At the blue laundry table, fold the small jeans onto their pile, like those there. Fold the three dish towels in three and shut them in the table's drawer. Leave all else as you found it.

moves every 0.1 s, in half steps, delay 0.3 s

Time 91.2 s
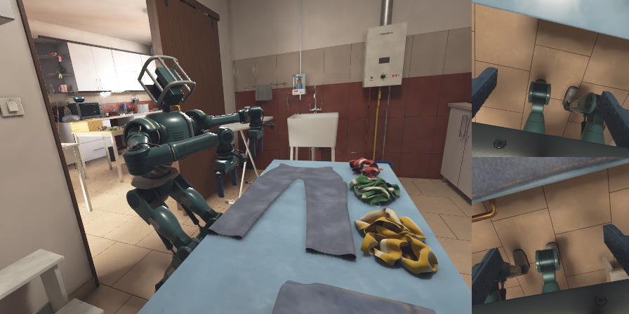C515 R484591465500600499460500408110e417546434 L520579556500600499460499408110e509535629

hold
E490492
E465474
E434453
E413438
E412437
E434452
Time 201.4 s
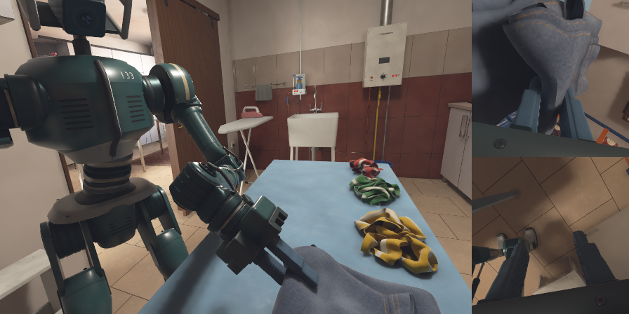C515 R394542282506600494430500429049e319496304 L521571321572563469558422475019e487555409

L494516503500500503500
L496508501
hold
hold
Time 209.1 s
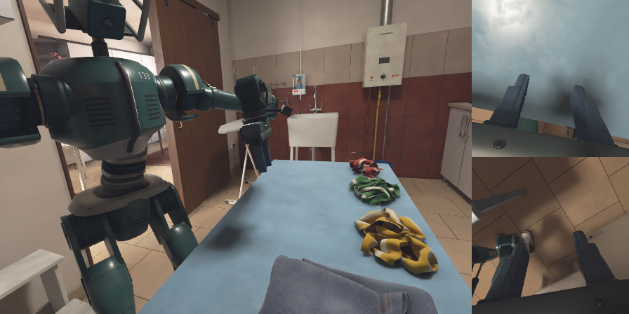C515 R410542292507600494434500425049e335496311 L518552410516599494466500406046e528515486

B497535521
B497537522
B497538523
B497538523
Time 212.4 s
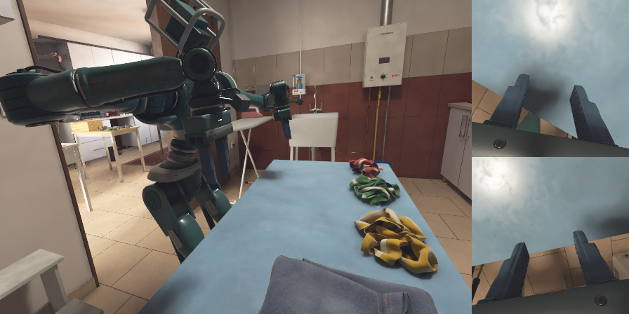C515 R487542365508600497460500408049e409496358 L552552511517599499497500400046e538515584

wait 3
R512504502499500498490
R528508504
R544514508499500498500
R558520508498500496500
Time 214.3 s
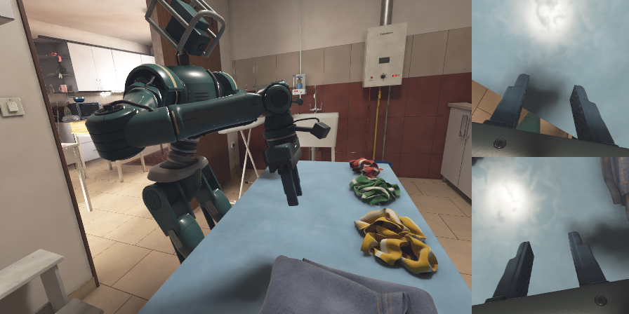C515 R532561369520598492460500408039e450516358 L552552511517599499497500400046e538515584

R569546499495500489500
R567548500495500489500
R560544499495500489500
R550540496496500491500
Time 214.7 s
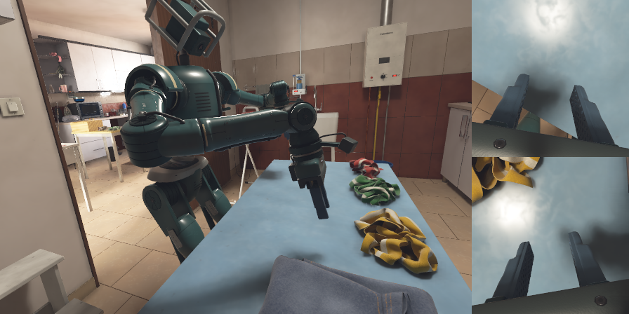C515 R548570369526596489461500408039e461521362 L552552511517599499497500400046e538515584

R537530495497500493500
R527522497498500494500
R515512500
hold
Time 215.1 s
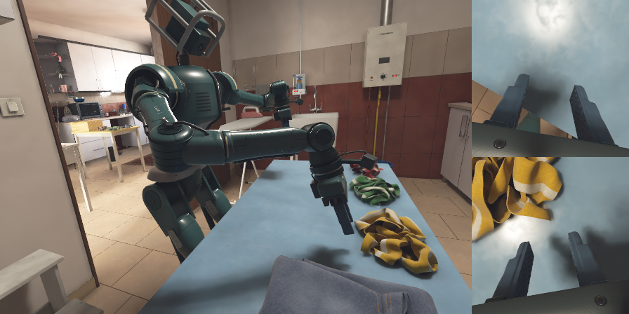C515 R560580369532594486461500408039e468525367 L552552511517599499497500400046e538515584

hold
hold
R499502498
R501506497
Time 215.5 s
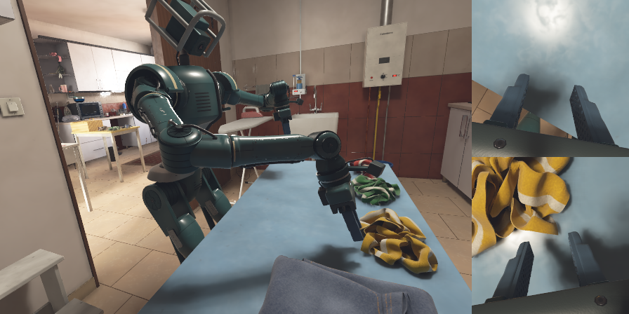C515 R563582369534593485461500408039e469526368 L552552511517599499497500400046e538515584

R500512496
R502518495499500498500
R504520494
R505522496
R505522496
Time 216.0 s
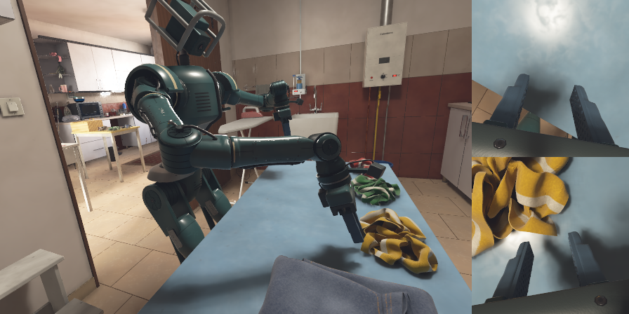C515 R563584368534593485461500408039e469526369 L552552511517599499497500400046e538515584

R506522498
R507520497
R507518497
R506514498
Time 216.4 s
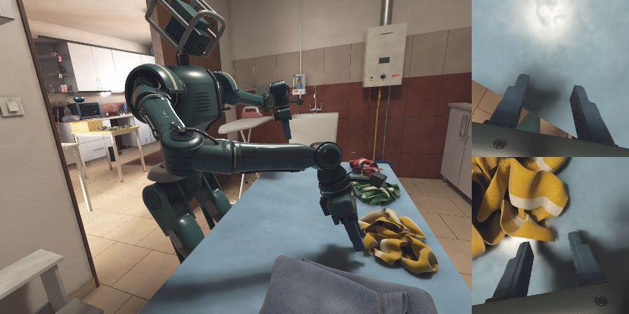C515 R564588367535593485461500408039e470528370 L552552511517599499497500400046e538515584

R504510498
hold
hold
hold
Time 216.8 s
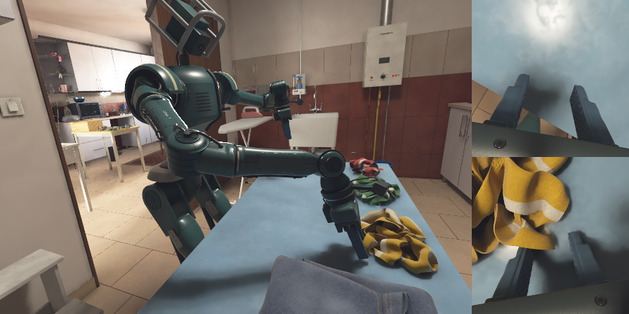C515 R565592366535593485461500408039e472529372 L552552511517599499497500400046e538515584

R500500500502502499461
hold
R500500500500500500500
hold
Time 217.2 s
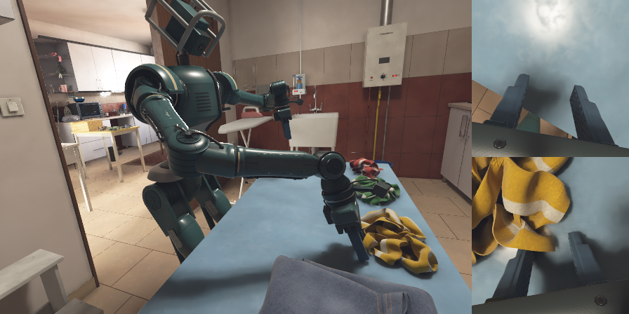C515 R565592366535593485461500408033e472529372 L552552511517599499497500400046e538515584

hold
hold
hold
hold
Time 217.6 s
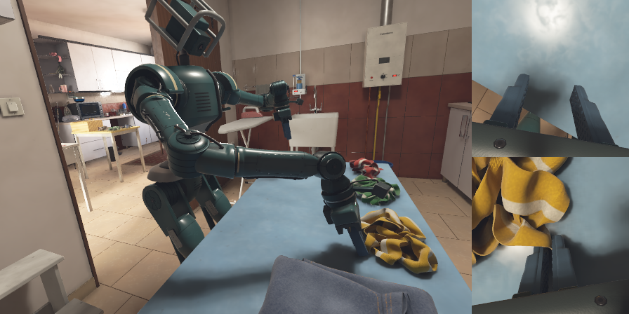C515 R565592366535593485460500408002e472529372 L552552511517599499497500400046e538515584

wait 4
R498488501
R497472503499500498500
R497454508
R494442511498500496500
R493428514
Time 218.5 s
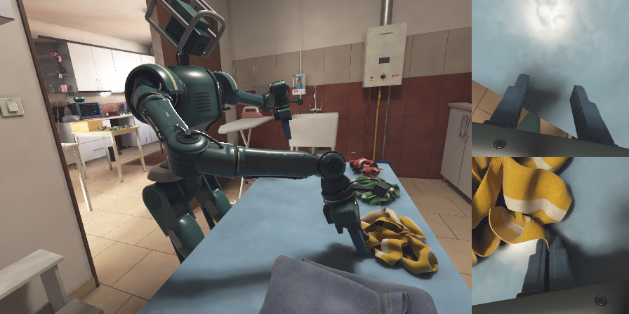C515 R565590367535592485460500408002e471528371 L552552511517599499497500400046e538515584

R492420516498500496500
R493416520496498495500
R493416520495496493500
R493416520494496490500
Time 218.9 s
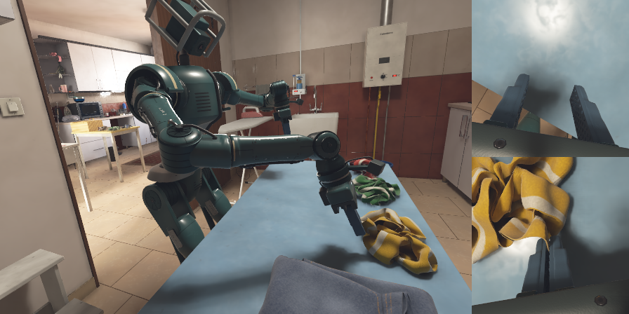C515 R564577369538591484461500408002e468523367 L552552511517599499497500400046e538515584

R492418523491494489500
R493418525491494489500
R494416528491494489500
R493418529491494489500
